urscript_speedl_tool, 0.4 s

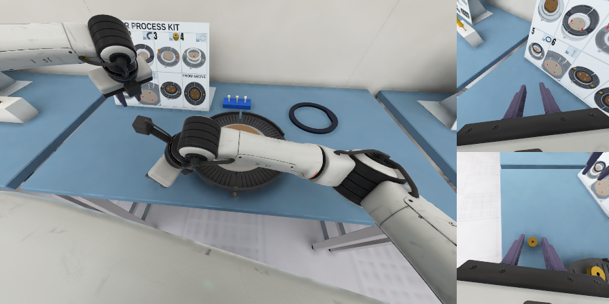R -198 381 231, -59 76 25, 40 0 92, 46. L -329 298 452, -45 77 46, 71 0 71, 36. Camera 412, 0 79 61, 100 0 0

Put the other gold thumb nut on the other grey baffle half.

speedl(in_tool([-0.008, 0.001, 0.017, 0.00, -0.01, 0.00]), a=5) # right
rq_move(255) # right
speedl(in_tool([0.000, 0.000, 0.000, 0.00, 0.00, 0.00]), a=5) # left
rq_move(183) # left
